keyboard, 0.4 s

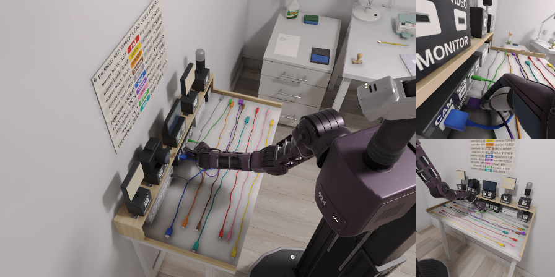R -66 1245 909, -51 83 22, 43 3 90, 0, tips 10 38 105, 15 44 105, 6 37 57, -8 34 51, -18 34 46. Base. Camera 2048, 0 78 62, 100 0 0

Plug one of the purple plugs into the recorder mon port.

> w2 j1 z8 thumb -1 -23 2 index -3 20 2 middle 0 0 4 ring 0 0 2 little 0 0 3
